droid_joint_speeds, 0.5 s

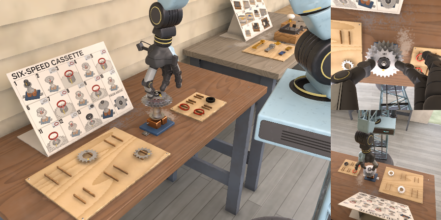R joints -32 25 -31 129 29 25 75, 579 47 151, 13 0 -99, -12 -99 -1, 47, tips 0 -38 175, 30 95 176, 0 32 177, -30 95 177. Torso joints 550. Camera 19 995 693, 42 -76 -50, -87 -49 0

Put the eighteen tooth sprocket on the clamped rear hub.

[0.02, 0.02, 0.02, 0.00, 0.02, -0.02, -0.02, 0.79, 0.000, 0.000, 0.000, 0.000, 0.000, 0.000, 0.000, 0.000, 0.000, 0.000, 0.000, 0.000, 0.000]
